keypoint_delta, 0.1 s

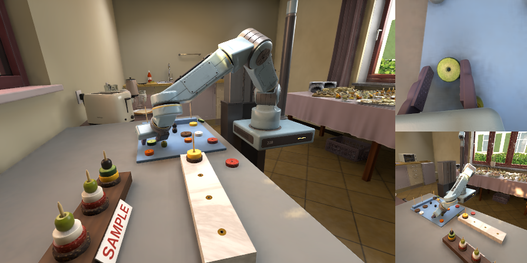R -162 239 641, -36 74 57, 84 0 54, 42. Camera 269, -1 32 95, 100 4 0

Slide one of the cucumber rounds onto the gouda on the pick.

R498501500500500499499500499
